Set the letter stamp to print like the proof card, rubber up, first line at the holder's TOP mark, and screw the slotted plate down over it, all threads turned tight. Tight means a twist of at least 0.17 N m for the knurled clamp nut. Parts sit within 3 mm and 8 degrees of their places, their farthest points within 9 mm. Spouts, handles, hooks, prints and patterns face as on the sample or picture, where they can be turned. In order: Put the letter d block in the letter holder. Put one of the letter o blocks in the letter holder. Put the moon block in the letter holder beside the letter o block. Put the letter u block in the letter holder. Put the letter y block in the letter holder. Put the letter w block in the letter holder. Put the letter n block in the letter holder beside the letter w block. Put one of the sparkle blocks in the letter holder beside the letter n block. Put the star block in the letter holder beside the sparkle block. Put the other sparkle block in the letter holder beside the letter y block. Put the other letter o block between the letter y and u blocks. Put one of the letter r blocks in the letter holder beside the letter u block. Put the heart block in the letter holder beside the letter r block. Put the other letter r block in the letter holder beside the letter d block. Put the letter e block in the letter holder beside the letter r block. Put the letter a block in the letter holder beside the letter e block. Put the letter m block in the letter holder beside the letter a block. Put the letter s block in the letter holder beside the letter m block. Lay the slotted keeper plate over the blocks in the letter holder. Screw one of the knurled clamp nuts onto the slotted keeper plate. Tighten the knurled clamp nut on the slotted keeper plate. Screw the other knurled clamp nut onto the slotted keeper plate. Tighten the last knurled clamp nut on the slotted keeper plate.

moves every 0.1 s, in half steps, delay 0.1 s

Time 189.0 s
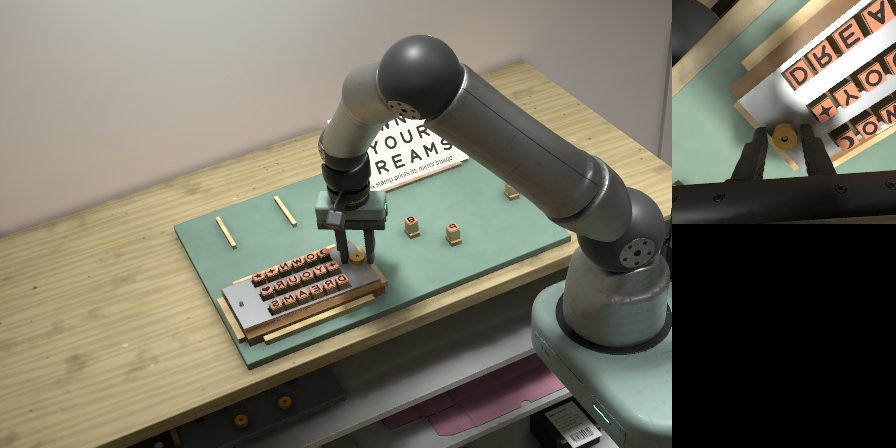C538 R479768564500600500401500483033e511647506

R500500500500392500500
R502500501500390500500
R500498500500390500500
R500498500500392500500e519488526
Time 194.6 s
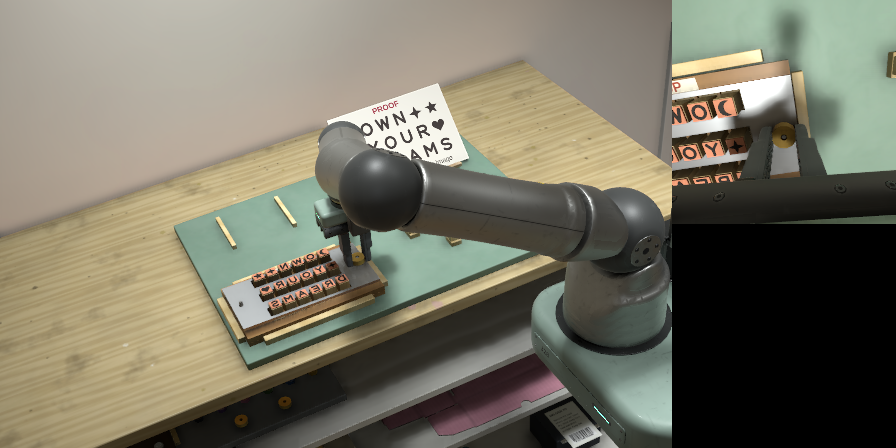C538 R479768564500600500594500533022e495673482

hold
R500502500500498500511
hold
hold
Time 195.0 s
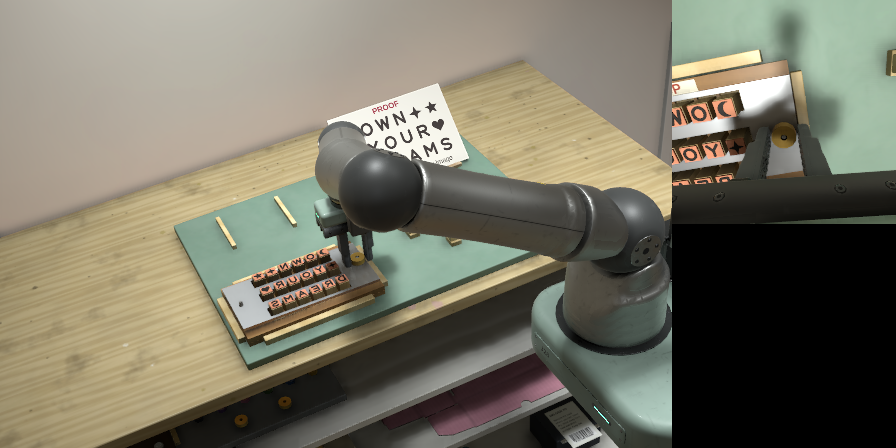C538 R479768564500600500594500534033e495673482

hold
R502500501500492500500
R500500500500454500500
R500498500500412500500e511474517
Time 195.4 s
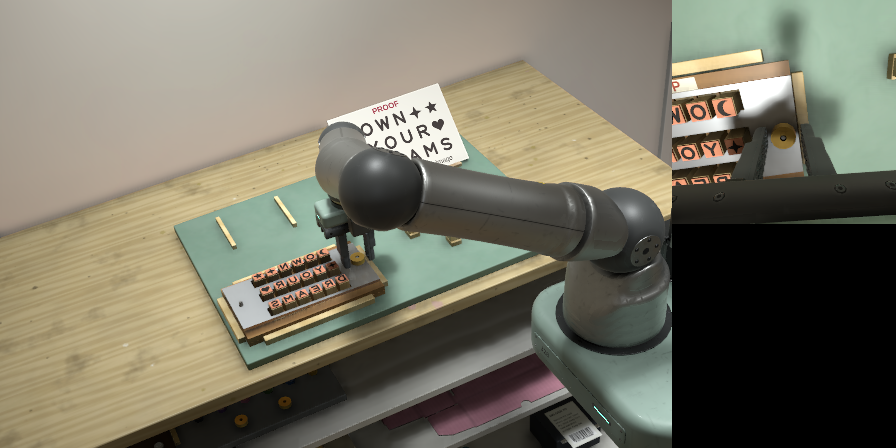C538 R479768564500600500583500556033e496671483

R500498500500394500500
R500500500500390500500
R500500500500388500500
R500500500500388500500e519466526
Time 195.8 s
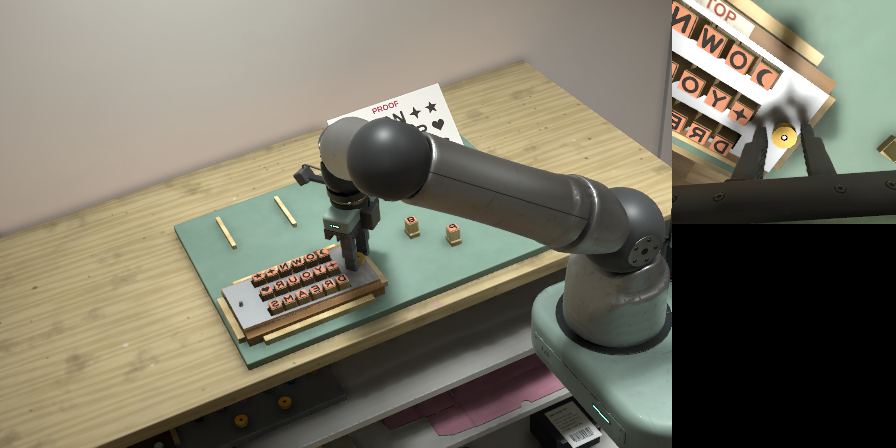C538 R479768564500600500514500599033e500663489

R500500500500390500500
R500500500500390500500
R502498501500390500500
R500500500500390500500
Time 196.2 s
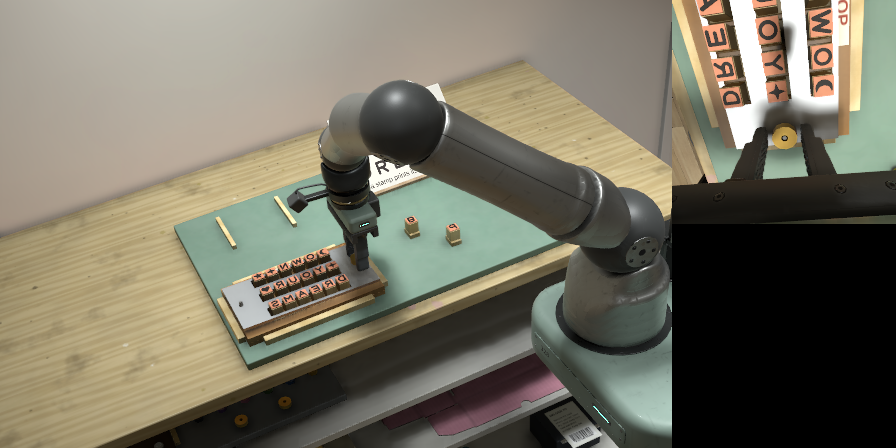C538 R480768564500600500444500583033e504655496

R500500500500390500500e520472532
R499500502500390500500
R500500500500390500500
R500500500500390500500
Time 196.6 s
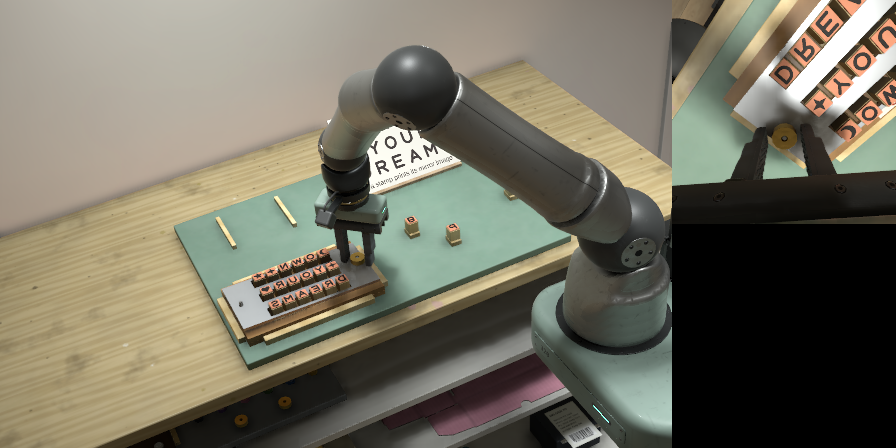C538 R479768564500600500400500502033e509649504

R500500500500390500500
R500500500500390500500
R500498500500390500500
R500498500500388500500
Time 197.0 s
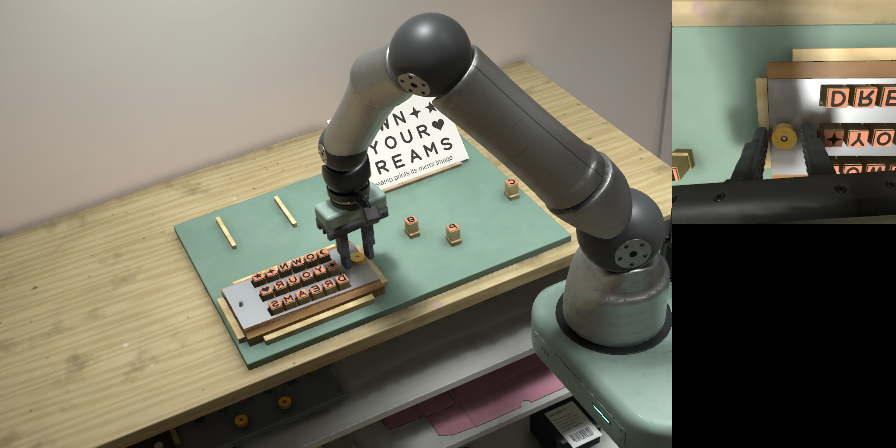C538 R479768564500600500425500434033e515644512

R500500500500390500500e518488528
R500500500501390498500
R500500500501390498500
R500500500500390500500
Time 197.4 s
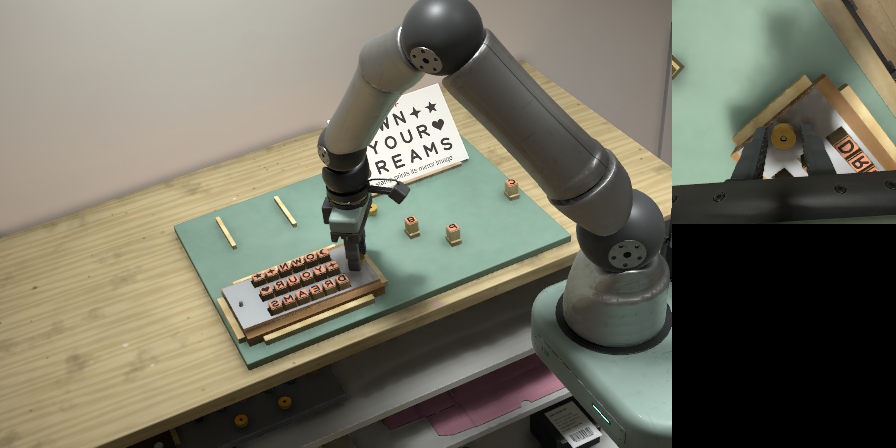C538 R479768564500600500510500401033e519641519

R500500500500390500500
R500500500500390500500
R502500501498390499500
R500500500498398499500
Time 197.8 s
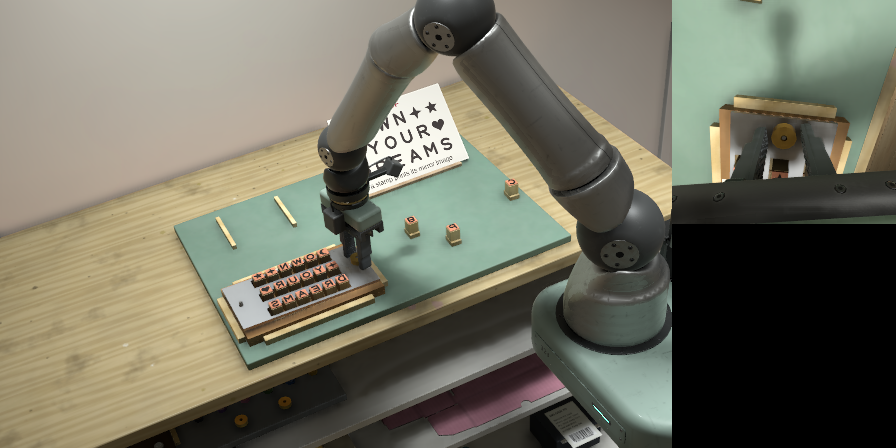C538 R479768564500600500575500434033e523639527

R500500500500438500500
R501500498500480500492
hold
R500500500500500500500
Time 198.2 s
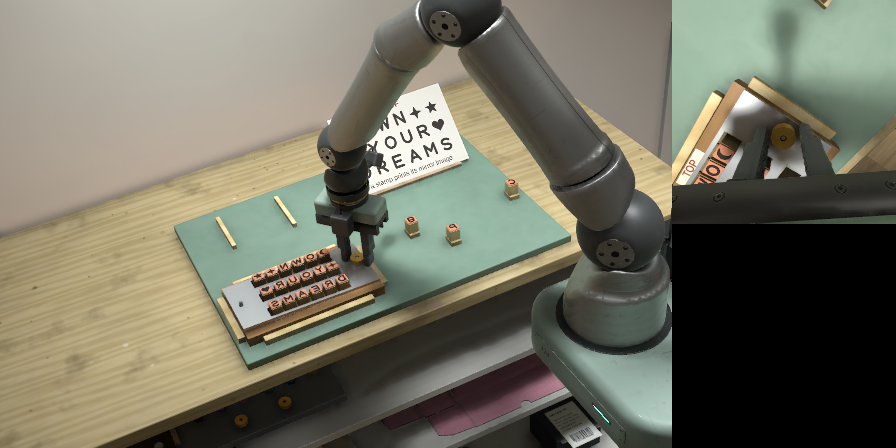C538 R479768564501600500590499457025e525639529

R500500500500500500492
hold
hold
R500500500500508500500
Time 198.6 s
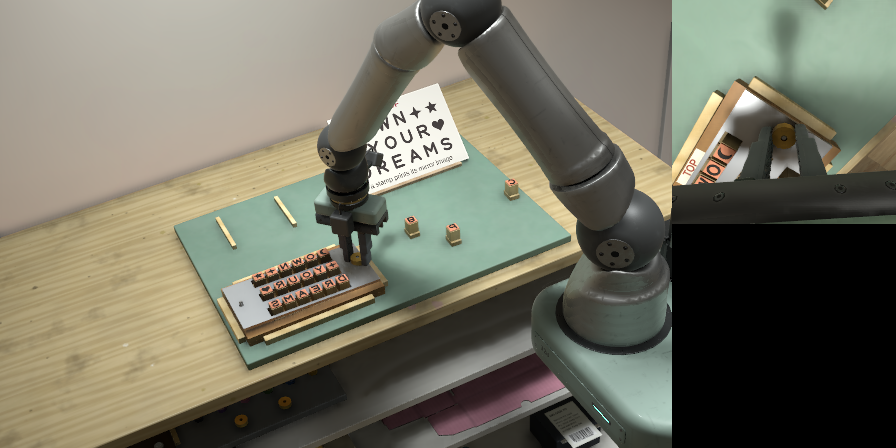C538 R479768564500600500590500457022e525639529

R500500500500548500492
R500502500500590500500e484504470
R500502500500608500500
R500502500500610500500
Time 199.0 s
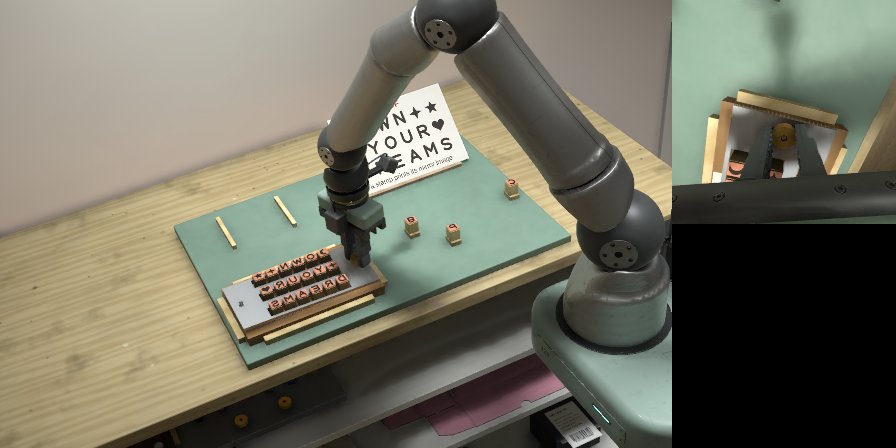C538 R479768564500600500553500415022e522640524

R500502500500610500500
R500502500500612500500
R500502500500612500500
R500502500500610500500e476514460
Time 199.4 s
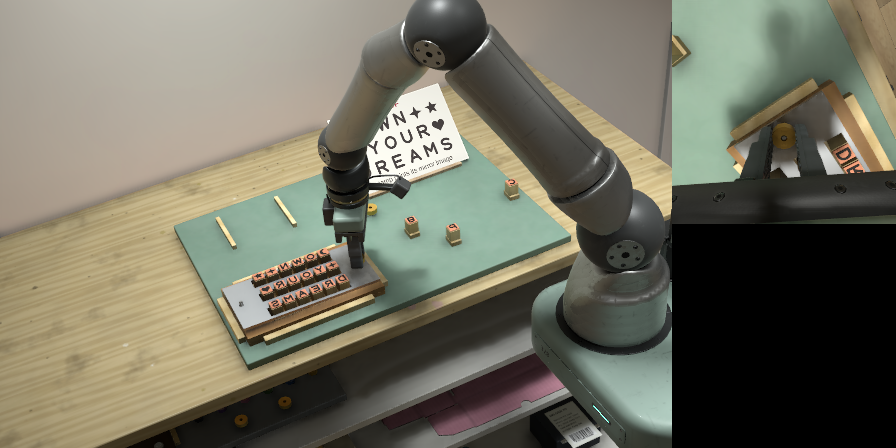C538 R479768564500600500462500408022e518642518

R500502500500610500500
R500502500500612500500
R500502500500612500500
R500502500500610500500
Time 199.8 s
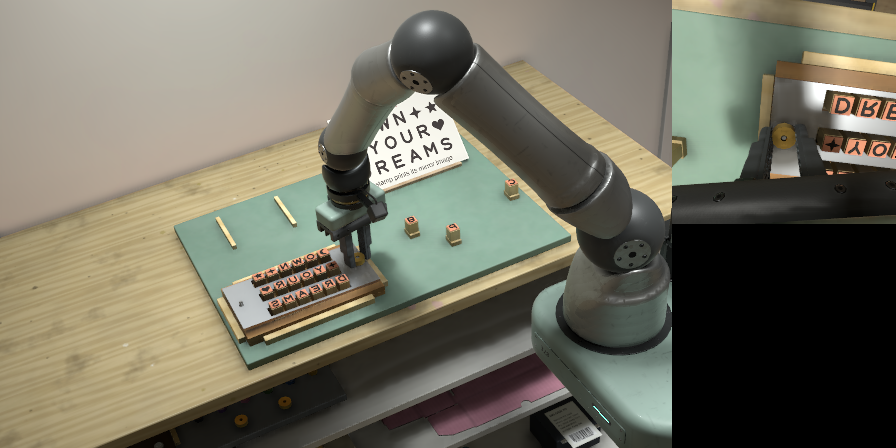C538 R479768564500600500409500458022e513645509

R500502500500610500500
R500502500501604498500e471528460
R500502500501566498500
R500502500500524500500
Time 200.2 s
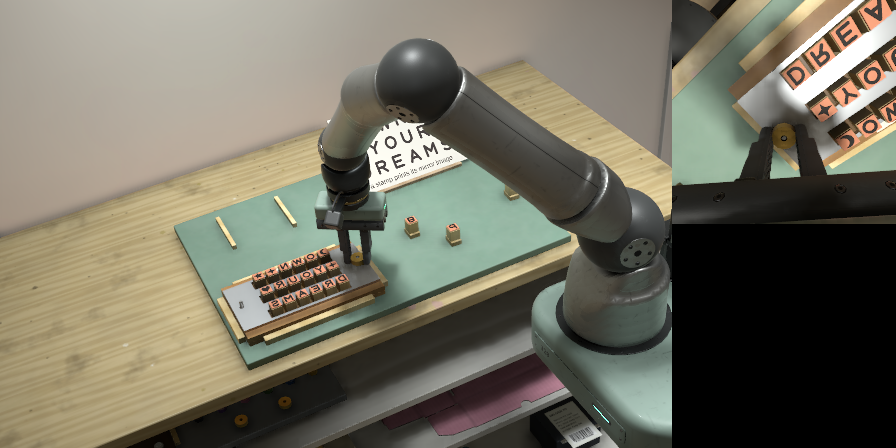C538 R479768564500600500403500526022e508650502

hold
hold
R500502500500544500500
R500502500500588500500
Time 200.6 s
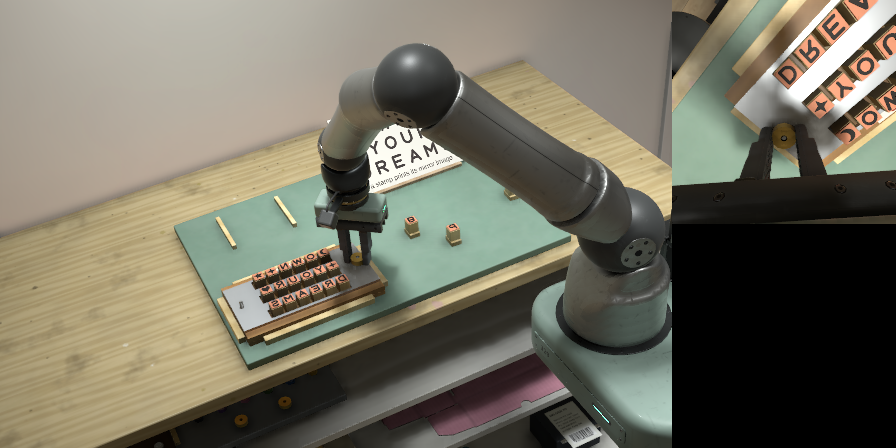C538 R479768564500600500409500541022e507651501

R500502500500602500500
R500502500500604500500e474534464
R500502500500604500500
R500502500500604500500
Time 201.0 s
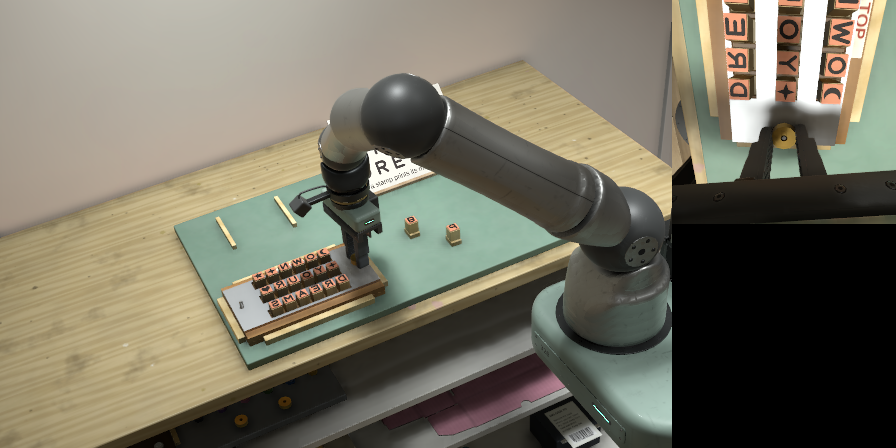C538 R479768564500600500474500597022e502657493

R500502500500606500500
R500502500500606500500e479540470
R500502500500604500500
R500502500500596500500
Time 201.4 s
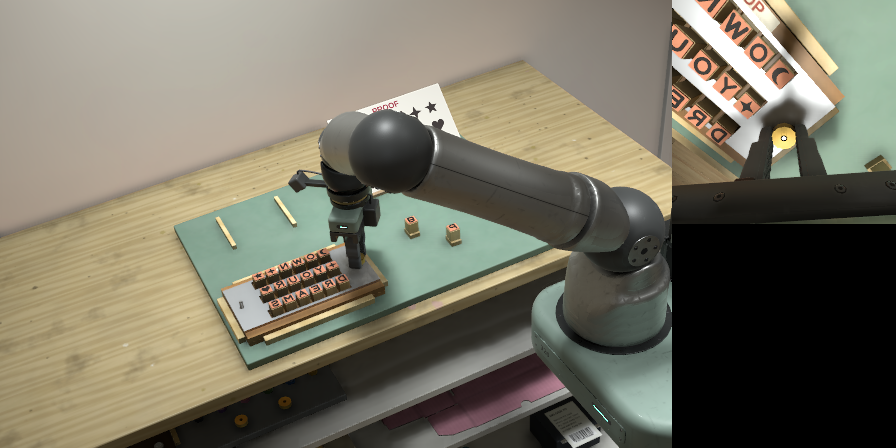C538 R479768564500600500543500590022e498665487

R500502500500560500500
hold
hold
R500502500500500500500
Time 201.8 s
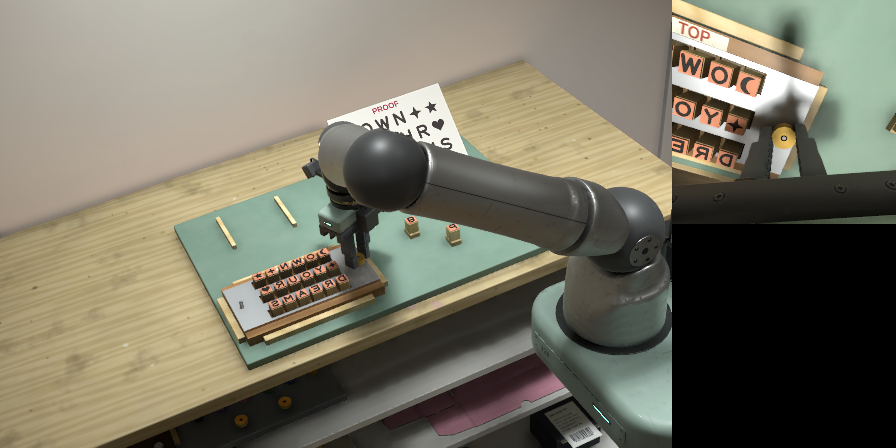C538 R479768564500600500565500576022e497668485

hold
R500502500500500500511
hold
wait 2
R500500500500492500500
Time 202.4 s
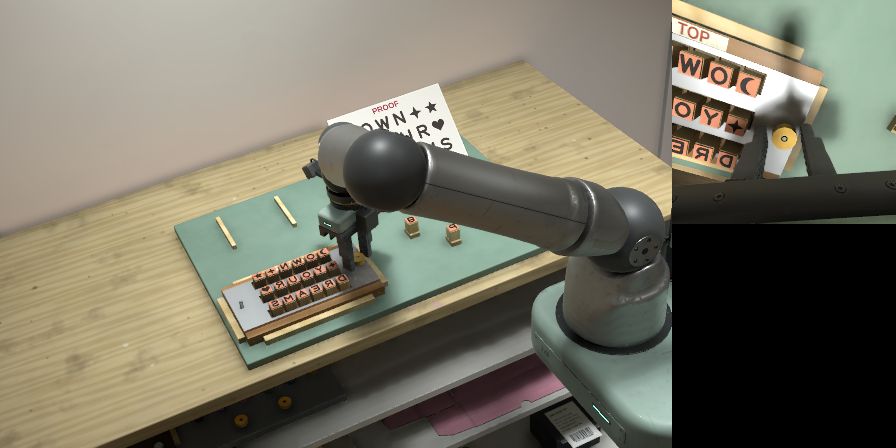C538 R479768564500600500565500576033e497668485

R500498500500450500500e506488506
R500498500500408500500
R500500500500390500500
R502500501500386500500
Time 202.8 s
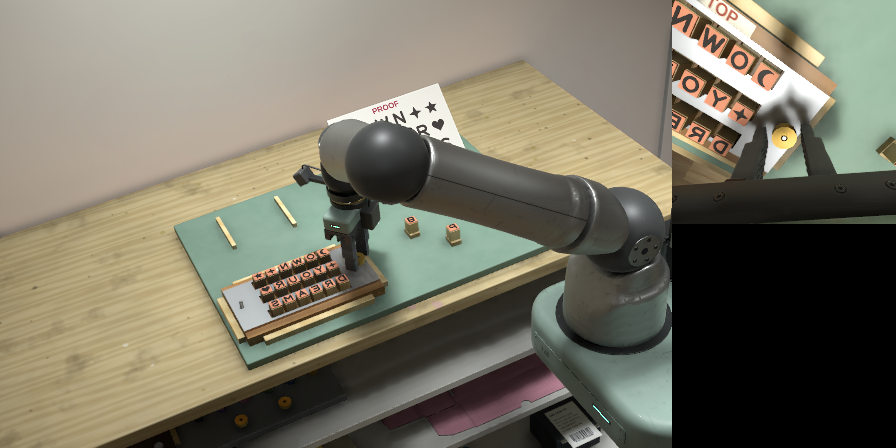C538 R479768564500600500524500597033e500662489

R500500500500386500500
R500500500500386500500e521466530
R500498500500386500500
R500500500500386500500
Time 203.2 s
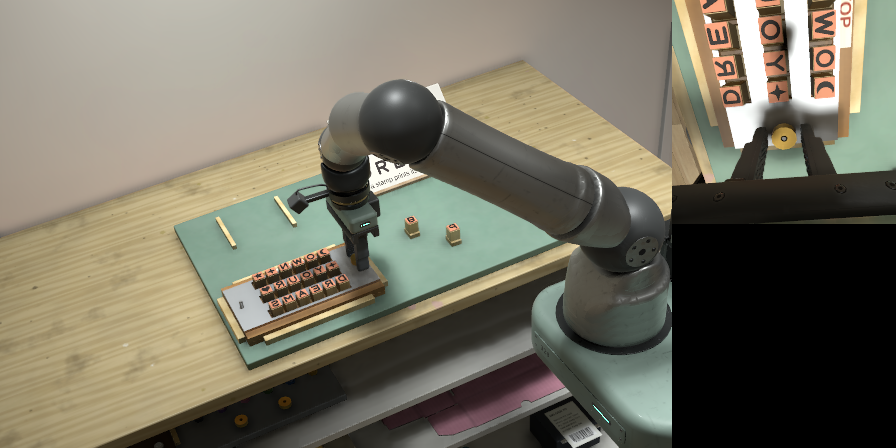C538 R479768564500600500432500574033e505654496

R500500500500386500500
R500500500500386500500
R500500500500386500500
R500500500500386500500e521480533
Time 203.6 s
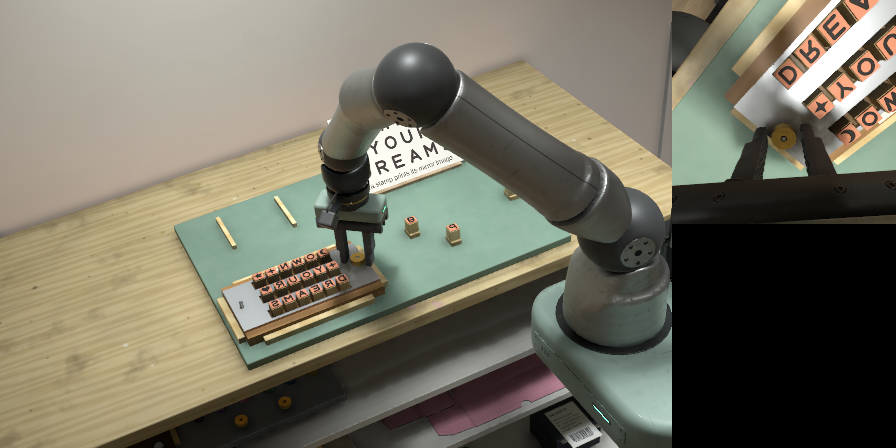C538 R479768564500600500400500495033e510647506

R500500500500386500500
R500500500500386500500
R500498500500388500500
R500500500500388500500
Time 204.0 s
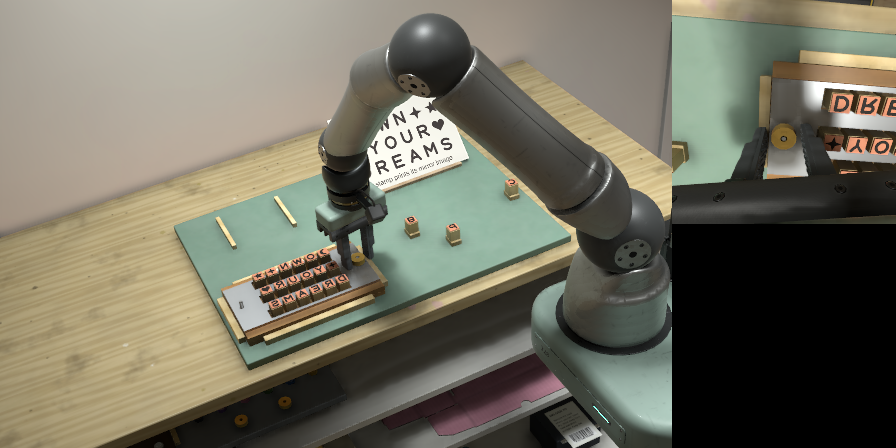C538 R479768564500600500431500427033e515643514

R500500500500386500500
R500500500500394500500
R500498500500434500500
R500500500500478500492
